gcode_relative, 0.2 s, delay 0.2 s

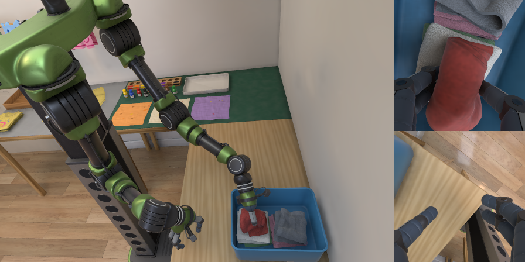R 326 -340 187, 0 0 -100, -77 -64 0, 60, tips 0 -39 145, 12 38 147, -12 38 147. L 550 -219 87, 12 -17 -98, 17 -97 19, 25, tips 0 20 146, 12 -21 147, -12 -23 147. Base. Camera 542 -756 1062, -18 73 -66, 98 9 -17

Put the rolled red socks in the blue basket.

T1 G91 G1 X0.0 Y0.0 Z0.0 A0.0 B0.0 C0.0 S60.2
T2 G91 G1 X-0.3 Y0.5 Z0.3 A0.0 B0.0 C0.0 S22.5
